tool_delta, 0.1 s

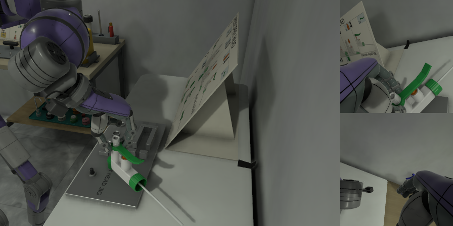R -291 90 353, 0 100 0, 86 0 -51, 96, tips 15 -12 123, 21 106 124, 4 106 125, -13 107 122. L -102 391 460, 1 100 0, -87 1 -49, 15, tips 16 -31 124, 24 -62 125, 6 -61 125, -10 -42 56. Camera 508, 1 56 83, 100 -3 0

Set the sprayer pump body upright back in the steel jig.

R500500500 L486485493500500514485t501483494i499508498m500509496r500501500
